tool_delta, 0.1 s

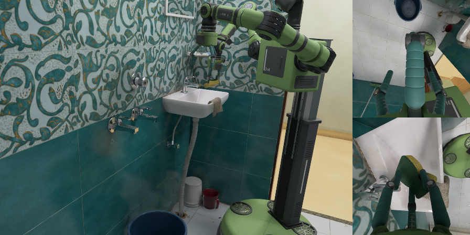R 232 295 1777, -7 96 28, 98 11 -14, 45. L 135 151 1261, 0 100 0, -33 0 95, 102. Camera 1290, 1 30 96, 100 -4 0

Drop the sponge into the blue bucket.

R442517470487477504499 L500501500
